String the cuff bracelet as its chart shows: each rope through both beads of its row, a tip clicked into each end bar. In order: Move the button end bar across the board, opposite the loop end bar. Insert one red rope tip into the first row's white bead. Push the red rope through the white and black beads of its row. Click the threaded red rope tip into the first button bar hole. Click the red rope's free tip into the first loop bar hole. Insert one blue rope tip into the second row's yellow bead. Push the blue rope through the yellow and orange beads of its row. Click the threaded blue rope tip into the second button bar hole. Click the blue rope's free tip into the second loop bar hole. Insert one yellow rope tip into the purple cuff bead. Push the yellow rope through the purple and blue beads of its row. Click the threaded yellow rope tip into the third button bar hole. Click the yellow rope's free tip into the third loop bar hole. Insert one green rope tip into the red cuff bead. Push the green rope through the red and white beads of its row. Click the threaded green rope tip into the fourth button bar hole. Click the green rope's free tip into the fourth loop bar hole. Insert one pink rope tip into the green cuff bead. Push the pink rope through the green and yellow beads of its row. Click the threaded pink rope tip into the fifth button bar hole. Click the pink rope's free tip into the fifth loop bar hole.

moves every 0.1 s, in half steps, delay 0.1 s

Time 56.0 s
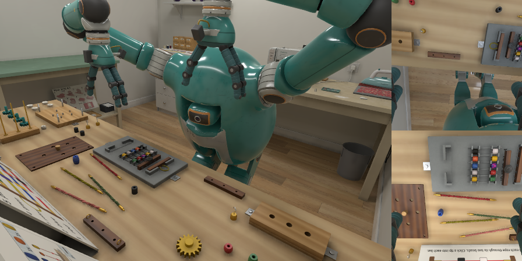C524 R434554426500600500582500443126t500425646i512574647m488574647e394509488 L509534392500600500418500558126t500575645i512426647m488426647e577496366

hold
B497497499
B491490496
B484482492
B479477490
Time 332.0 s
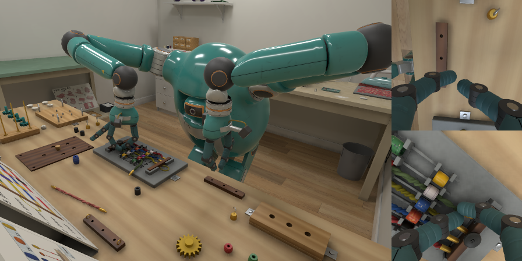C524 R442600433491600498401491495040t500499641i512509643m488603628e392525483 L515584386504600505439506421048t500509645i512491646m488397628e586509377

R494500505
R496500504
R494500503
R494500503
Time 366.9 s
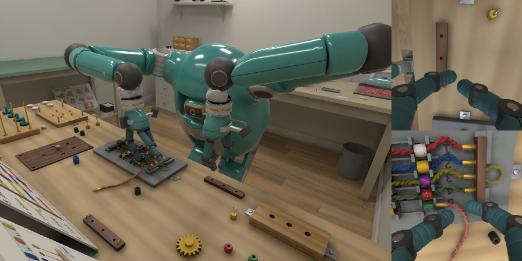C524 R462594408511599491579486440060t500488645i512526650m488604628e402534464 L515584386504600505439506421048t500509645i512491646m488397628e586509377

Ri500524500
Ri500524498
Ri500524496
Ri500522495
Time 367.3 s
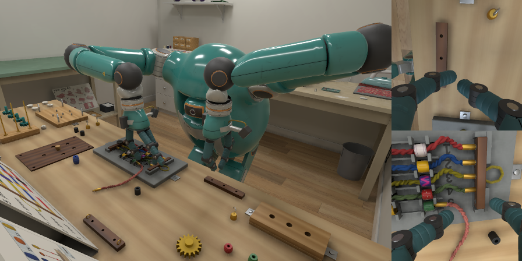C524 R462594408511599491579486440074t500488645i512555650m488604628e402534464 L515584386504600505439506421048t500509645i512491646m488397628e586509377

Ri500517496
Ri500512497
Ri500510497
Ri500508497
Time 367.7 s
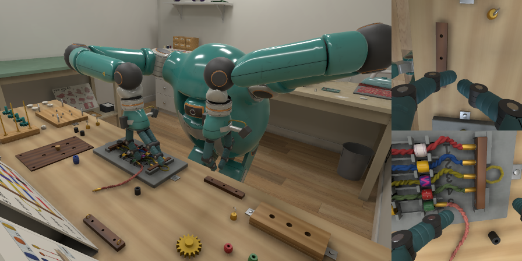C524 R462594408511599491579486440085t500488645i512576645m488604628e402534464 L515584386504600505439506421048t500509645i512491646m488397628e586509377

R501500499t500501500
R510504493501500499500t500501499
R519510491t500502499
R514514492
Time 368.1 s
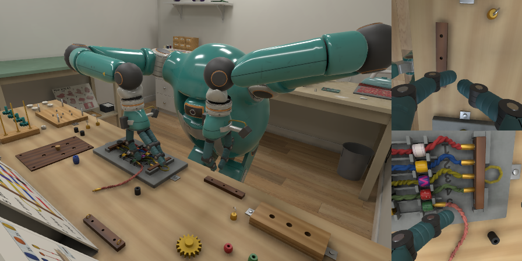C524 R464595407511599492579486440087t500489645i512582643m488604628e403535463 L515584386504600505439506421048t500509645i512491646m488397628e586509377

R506516497
R500518500t500501499
R499518501
R496512507
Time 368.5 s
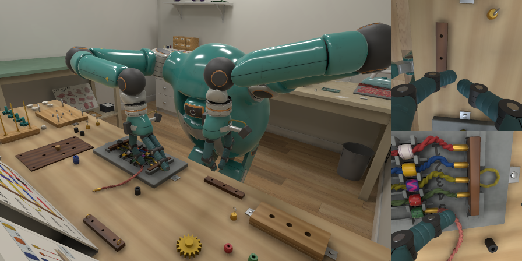C524 R465598407511599492579486440086t500490644i512582643m488604628e403537462 L515584386504600505439506421048t500509645i512491646m488397628e586509377

R491506514
R488502517
R487498515
R493486507
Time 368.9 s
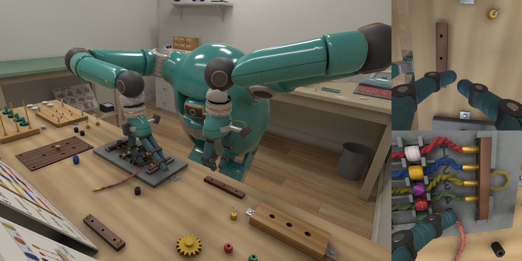C524 R463599409511599492579486440084t500491643i512582643m488604628e401537465 L515584386504600505439506421048t500509645i512491646m488397628e586509377

R500476500
R497474494
R493482493
R493492496
